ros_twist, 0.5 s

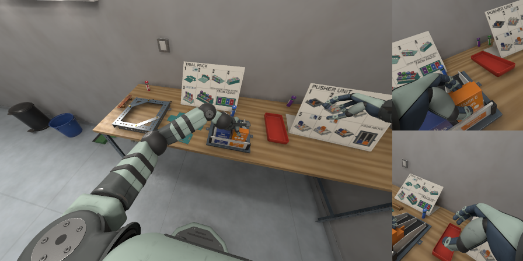R 583 -359 336, 20 54 -82, 98 -4 21, 40, tips 13 13 104, 20 65 106, 5 65 105, -8 34 56. L 608 -100 132, -1 -52 -86, -100 -1 1, 40, tips 13 -13 105, 20 -65 105, 5 -66 106, -8 -34 53. Base. Camera 131 15 640, 64 15 -75, 23 -97 0

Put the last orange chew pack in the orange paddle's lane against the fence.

right_twist: {linear: {x: 0.000, y: 0.000, z: 0.000}, angular: {x: 0.00, y: 0.00, z: 0.00}}
right_gripper: {position: 0.040}
right_thumb: {thumb_x: 0.000, thumb_y: 0.000, thumb_z: 0.000}
right_index: {index_x: 0.000, index_y: 0.000, index_z: 0.000}
right_middle: {middle_x: 0.000, middle_y: 0.000, middle_z: 0.000}
right_ring: {ring_x: 0.000, ring_y: 0.000, ring_z: 0.000}
left_twist: {linear: {x: -0.012, y: -0.004, z: 0.049}, angular: {x: 0.00, y: 0.00, z: 0.00}}
left_gripper: {position: 0.040}
left_thumb: {thumb_x: 0.000, thumb_y: 0.000, thumb_z: 0.000}
left_index: {index_x: 0.000, index_y: 0.000, index_z: 0.000}
left_middle: {middle_x: 0.000, middle_y: 0.000, middle_z: 0.000}
left_ring: {ring_x: 0.000, ring_y: 0.000, ring_z: 0.002}
cmd_vel: {linear: {x: 0.000, y: 0.000}, angular: {z: 0.000}}
